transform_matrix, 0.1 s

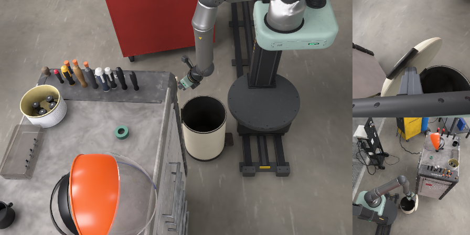R 184 -454 597, -22 -53 -82, -78 60 -17, 0. Base. Camera 1163 -332 1823, -54 -9 -83, -4 100 -9
matrix: -0.584 -0.781 -0.220 0.184 -0.604 0.599 -0.526 -0.454 0.543 -0.175 -0.822 0.597; gripper: 0.000
base: 0.000 0.000 0.000

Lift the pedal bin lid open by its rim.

matrix: -0.608 -0.764 -0.216 0.184 -0.585 0.615 -0.529 -0.469 0.537 -0.196 -0.821 0.597
